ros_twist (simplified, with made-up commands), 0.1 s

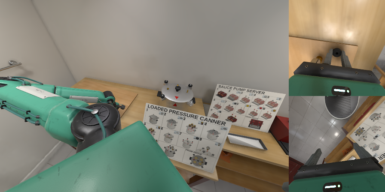R 397 -148 1146, 0 0 -100, 0 100 0, 110. L 150 578 831, 0 0 -100, -84 -54 0, 28. Base. Head 57 41. Camera 98 72 1453, 41 63 -66, 84 -54 0

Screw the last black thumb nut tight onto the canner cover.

right_twist: {linear: {x: 0.000, y: 0.000, z: 0.000}, angular: {x: 0.00, y: 0.00, z: 0.00}}
right_gripper: {position: 0.110}
left_twist: {linear: {x: 0.003, y: -0.001, z: 0.050}, angular: {x: 0.00, y: 0.00, z: 0.00}}
left_gripper: {position: 0.000}
cmd_vel: {linear: {x: 0.000, y: 0.000}, angular: {z: 0.00}}
head: {pan: 0.00, tilt: 0.00}
